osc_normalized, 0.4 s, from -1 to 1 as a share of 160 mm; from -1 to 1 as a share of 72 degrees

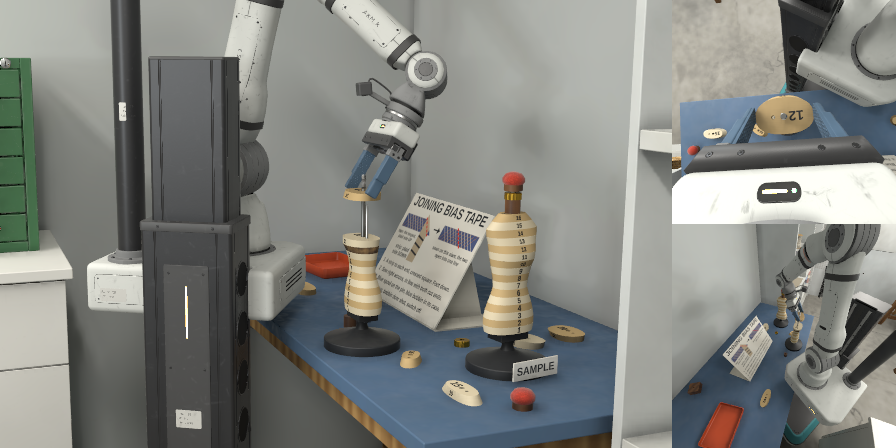R -82 -278 284, -28 44 -85, 84 54 0, 81. Base. Camera -1707 -550 495, 97 19 -17, 19 -98 1

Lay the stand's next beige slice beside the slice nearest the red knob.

[0.001, 0.003, 0.258, 0.000, 0.000, 0.000, -0.30, 0.000, 0.000, 0.000]
